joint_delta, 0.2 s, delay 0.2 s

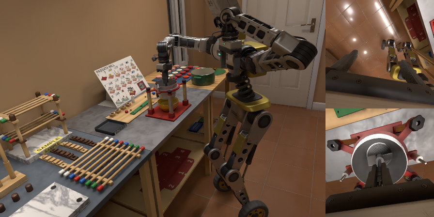R joints 100 56 -92 119 -82 93 110, 380 -214 207, 0 0 -100, -74 -68 0, 11. L joints 164 74 -116 124 134 -115 52, 240 300 391, 0 0 -100, -8 -100 0, 110. Torso joints 415. Base. Camera 762 1197 709, -21 -88 -43, -95 28 -10

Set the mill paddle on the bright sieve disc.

R489501495502488491501489 B500500500
